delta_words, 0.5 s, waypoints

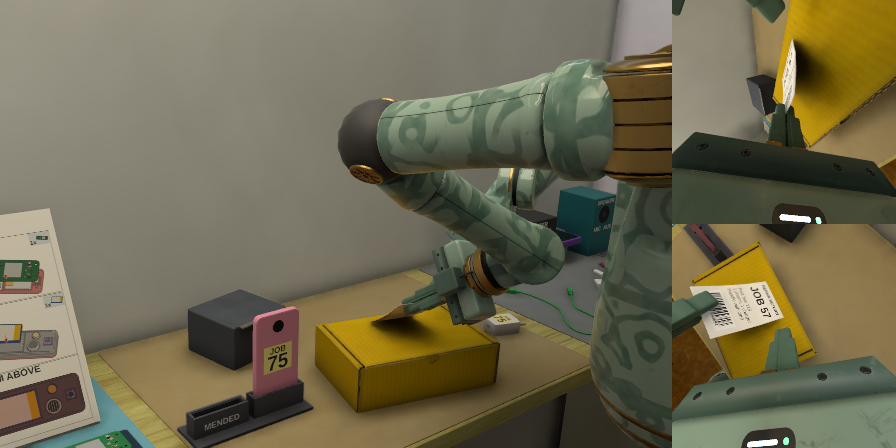R 181 454 1138, -57 82 -8, -15 -1 99, 0. L 130 444 1036, -67 58 47, 25 77 -59, 0. Base. Camera 577, 1 30 95, 100 -4 0

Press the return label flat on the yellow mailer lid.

R left 54 down 19 near 31 ccw 4 L right 5 down 34 near 13 close 1 B500500500
